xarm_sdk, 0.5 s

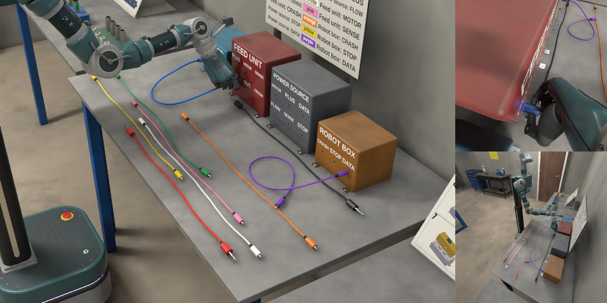R 653 -247 41, 44 23 -87, -2 -96 -27, 6, tips 14 33 106, 18 62 109, 7 45 62, -10 43 56, -22 42 51. Base. Camera -225 -1772 989, 40 72 -57, 87 -49 0
arm.set_servo_cartesian([652.6, -247.0, 41.4, -163.0, -24.8, -8.3])
arm.set_gripper_position(52)
arm.move_thumb(13.7, 32.8, 105.7)
arm.move_index(17.7, 61.9, 108.7)
arm.move_middle(6.6, 45.3, 62.4)
arm.move_ring(-10.5, 42.5, 56.1)
arm.move_little(-22.0, 41.6, 50.7)
base.move(0.0, 0.0, 0.0)

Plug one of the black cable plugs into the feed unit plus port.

arm.set_servo_cartesian([611.2, -252.4, 82.9, -162.9, -24.7, -8.3])
arm.set_gripper_position(119)
arm.move_thumb(16.9, 27.4, 105.7)
arm.move_index(17.6, 67.1, 107.5)
arm.move_middle(6.6, 44.0, 71.1)
arm.move_ring(-10.5, 40.5, 62.1)
arm.move_little(-21.0, 39.4, 57.2)
base.move(-0.1, 0.0, -0.1)
